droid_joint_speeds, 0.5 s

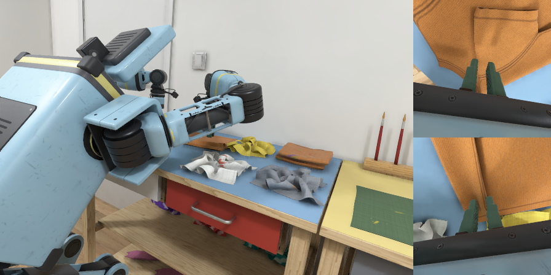R joints -24 141 81 90 108 -96 -46, 585 -219 835, 1 0 -100, 99 13 1, 15. L joints 150 19 -91 80 106 -97 18, 592 77 834, 1 0 -100, -69 -72 0, 16. Torso joints 159. Base. Camera -298 -696 1058, 85 47 -23, 50 -86 9

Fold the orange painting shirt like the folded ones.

[-0.02, -0.03, 0.04, 0.16, -0.01, 0.02, 0.13, 0.86, -0.01, 0.13, 0.05, 0.32, 0.02, 0.02, -0.52, 0.85, -0.001, 0.000, 0.000, 0.000]
